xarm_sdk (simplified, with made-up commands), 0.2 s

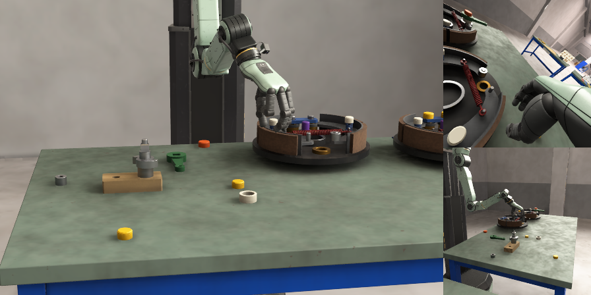R 533 218 947, -2 0 -100, 73 68 -1, 42, tips 19 25 149, 31 87 150, 8 86 149, -13 49 80. Base. Camera 2291 192 1349, -96 -6 -26, -6 100 0
arm.set_servo_cartesian([533.3, 217.9, 947.0, -179.5, -0.9, 133.2])
arm.set_gripper_position(308)
arm.move_thumb(19.3, 25.5, 149.0)
arm.move_index(30.9, 86.5, 149.5)
arm.move_middle(7.7, 86.1, 149.5)
arm.move_ring(-13.5, 48.6, 79.7)
base.move(0.0, 0.0, 0.0)

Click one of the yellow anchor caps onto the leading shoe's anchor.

arm.set_servo_cartesian([592.1, 187.4, 932.9, -180.0, 0.1, 121.2])
arm.set_gripper_position(310)
arm.move_thumb(19.4, 25.5, 149.0)
arm.move_index(30.9, 86.6, 149.5)
arm.move_middle(7.7, 86.2, 149.4)
arm.move_ring(-13.4, 48.7, 79.2)
